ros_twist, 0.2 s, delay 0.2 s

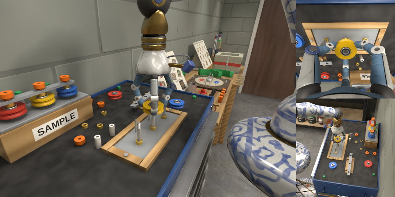R 430 194 88, -3 0 -100, 50 87 -1, 52, tips 0 -33 147, 29 17 146, -30 17 147. Base. Camera 234 569 295, 45 -79 -41, -87 -50 1

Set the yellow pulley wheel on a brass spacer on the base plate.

twist: {linear: {x: 0.000, y: 0.000, z: -0.061}, angular: {x: 0.00, y: 0.00, z: 0.00}}
gripper: {position: 0.037}
thumb: {thumb_x: 0.000, thumb_y: 0.000, thumb_z: 0.000}
index: {index_x: 0.000, index_y: 0.000, index_z: 0.000}
middle: {middle_x: 0.000, middle_y: 0.000, middle_z: 0.000}
cmd_vel: {linear: {x: 0.000, y: 0.000}, angular: {z: 0.00}}
